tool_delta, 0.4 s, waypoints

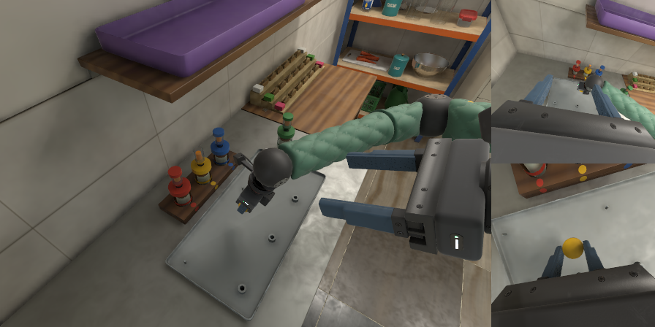R -3 624 428, -29 94 18, 54 1 84, 38. L 116 238 193, -72 47 50, 57 -1 82, 75. Base. Camera 725, -1 73 69, 100 1 0

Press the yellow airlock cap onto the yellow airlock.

R651533476499501500492 L500500500 B500500500
